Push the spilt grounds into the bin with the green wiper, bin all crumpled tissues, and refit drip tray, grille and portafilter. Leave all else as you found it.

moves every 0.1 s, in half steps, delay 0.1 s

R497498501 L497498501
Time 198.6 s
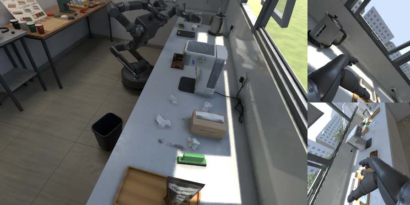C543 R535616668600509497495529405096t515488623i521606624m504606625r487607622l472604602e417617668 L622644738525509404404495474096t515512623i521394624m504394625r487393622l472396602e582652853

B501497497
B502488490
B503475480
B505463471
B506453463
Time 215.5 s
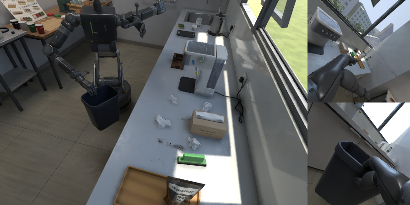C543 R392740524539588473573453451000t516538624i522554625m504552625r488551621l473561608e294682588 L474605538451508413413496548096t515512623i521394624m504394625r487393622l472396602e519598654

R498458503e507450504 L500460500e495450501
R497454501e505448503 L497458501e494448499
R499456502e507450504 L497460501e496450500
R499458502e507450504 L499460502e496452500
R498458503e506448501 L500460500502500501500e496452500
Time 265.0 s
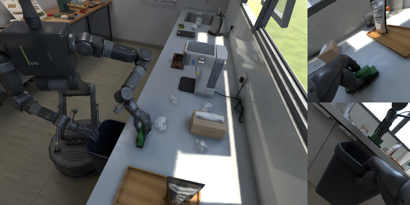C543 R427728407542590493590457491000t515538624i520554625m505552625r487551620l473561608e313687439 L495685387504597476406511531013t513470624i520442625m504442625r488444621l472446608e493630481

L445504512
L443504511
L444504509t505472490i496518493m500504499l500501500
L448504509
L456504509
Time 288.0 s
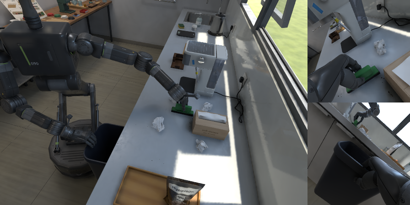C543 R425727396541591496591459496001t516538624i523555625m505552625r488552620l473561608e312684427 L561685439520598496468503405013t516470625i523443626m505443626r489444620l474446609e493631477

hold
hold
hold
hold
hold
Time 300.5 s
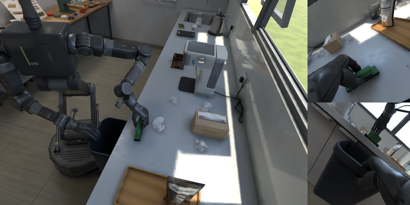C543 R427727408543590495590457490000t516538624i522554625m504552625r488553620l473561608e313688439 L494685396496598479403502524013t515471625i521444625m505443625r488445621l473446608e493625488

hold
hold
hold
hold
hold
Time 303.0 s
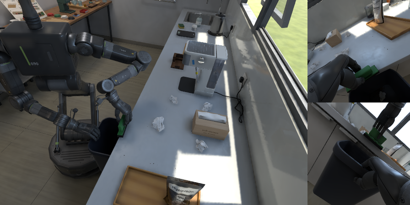C543 R427727408543590495590457490000t516538624i523554625m504552625r488553620l473561608e313688439 L470685402497598479403502524013t515471625i521443625m505443625r488445620l473446608e491635483

hold
hold
hold
hold
hold
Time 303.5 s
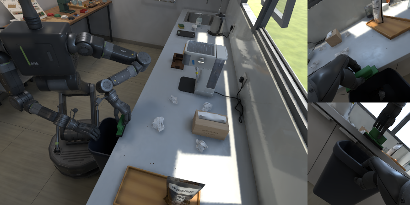C543 R427727408543590495590457490000t516538624i523554625m504552625r488553620l473561608e313688439 L469685402496598479403502524013t515471625i521443625m505443625r488445620l473446608e491636483

hold
hold
hold
hold
hold
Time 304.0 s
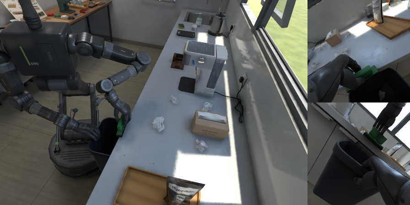C543 R427727408543590495590457490000t516538624i523554625m504552625r488553620l473561608e313688439 L469685402496598479403502524013t515471625i521443625m505443625r488445620l473446608e491635483

Ri497485494
hold
hold
R496494500 L502494497
R492494502 L508490493
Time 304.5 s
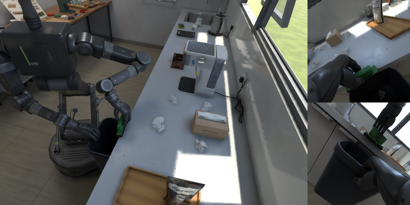C543 R427727408543590495590457490000t515538624i520554625m504552625r488552619l473561608e313688439 L469685402496598479403502524013t515471625i521443625m505443625r488445620l473446608e491635483

R485496503 L518480492
R476496505 L527466493
R468496507e474502506 L535458495
R464496510e468502507 L539454492501502498500
R459496507e463500504 L541454496502508501500
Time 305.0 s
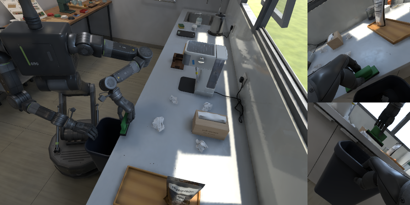C543 R422727410543590495590457491000t515538624i520554625m504552625r488552619l473561608e307688442 L477678401496598479403502525013t515471625i521443625m505443625r488445620l473446608e494624485

R454494504e456500500 L548456509502514501500
R448494502499496497500e449498492 L555460525502522501500
R438496499499494497500e442494485 L558462536502530501500
R432496493499494497500e435488476 L559462541501534498500
R426494488499492497500e428482468 L561460542501534498500
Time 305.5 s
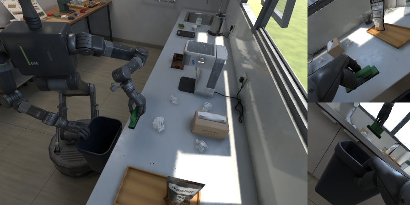C543 R408727410543590496590457493000t515538624i520554625m504552625r488552619l473561608e291687439 L491668407491598483410499544013t515471625i521443625m505443625r488445620l473446608e483638504

R425494487499492497500t499532484r500498499e428476465 L561460542503534499500
R423496486501492498500e428470468 L561460542503536499500t501472489i499516493m500503498r501505498
R431496488501492498500e437470473 L556464539502534501500
R440494488500494496500e447472476 L552468537502532501500
R454496492500496496500e461478484 L543474529501526498500
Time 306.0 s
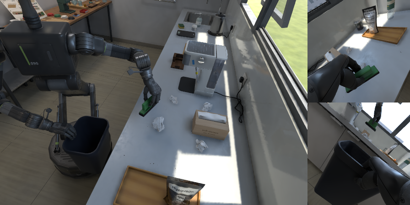C543 R388727408542591499591458500000t515538624i520554625m504552625r487553620l473561608e273680432 L508658419485598488428498570013t516470625i520443625m505443625r488445621l473446608e478640512

R468496495499496497500e475486490 L528480519501518498500
R484494495e490492494 L514488508503510499500
R493496496e498496496 L503494502
R498496499502500497500 L500496500500500500500
hold
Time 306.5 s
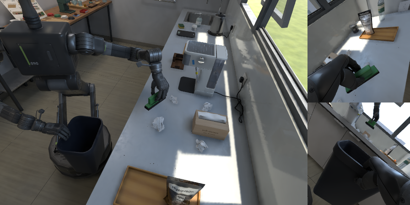C543 R382726407542591500591458502000t515538624i520554625m504553625r487553620l473561608e269677430 L513655423484598491437497578012t516470625i520442625m505442625r488445621l473446608e478639512

hold
R498496499
L498498496
hold
B502502499
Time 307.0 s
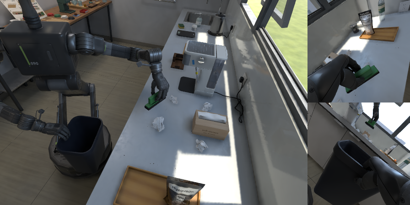C543 R382727407542591501591458501000t515538624i520554625m504552625r487553620l473561608e269677430 L513655423484598490437497578012t516470625i520442625m505442625r488445621l473446608e478639512

B509508493
B520518484
B531527476
B539533471
B542536468
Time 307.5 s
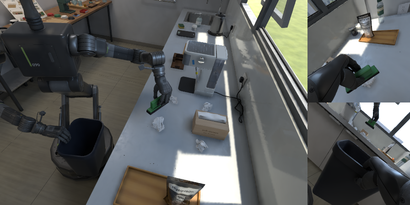C543 R388726397543590498590457497000t514538624i520554625m504553625r487554620l473561608e280677425 L520654406483598491441498581012t516470625i520442625m505442625r488445621l473446608e494639492

B540535469
B536531472
B527523479
B516513488
Lt499473490
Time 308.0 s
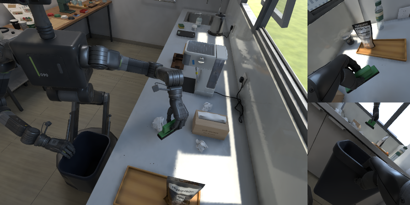C543 R400727376542591494590458487000t514538624i520554625m504553625r487553620l473561608e292677418 L532655372482598493450497586012t516470625i520442625m505442625r488445621l473446608e511639465

hold
hold
hold
hold
hold
